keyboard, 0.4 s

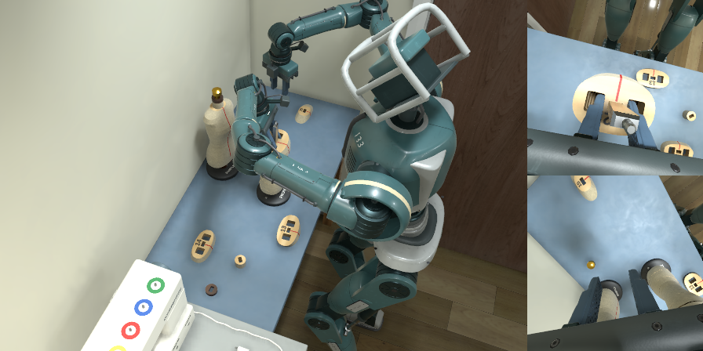R 55 1276 1388, 1 100 1, 71 0 -70, 38. L 37 1306 1193, 38 92 -14, -35 0 -94, 29. Base. Camera 1567, 0 78 63, 100 0 0

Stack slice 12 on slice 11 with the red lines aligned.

L> f2 x3
